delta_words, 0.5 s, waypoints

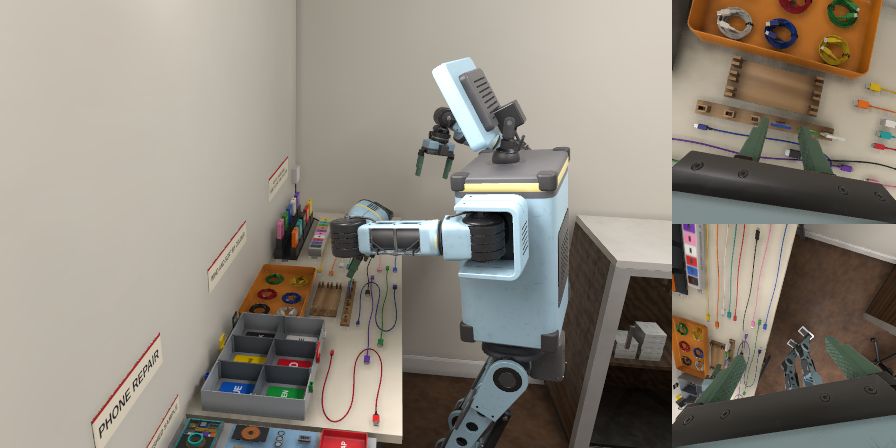R 367 531 1942, -15 98 -9, 91 17 39, 110. L 72 768 1604, -37 93 4, 11 0 99, 42. Base. Camera 872, 1 35 93, 100 -3 0

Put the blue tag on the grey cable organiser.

R right 0 L down 57 near 3 tipaway 0 B500500500
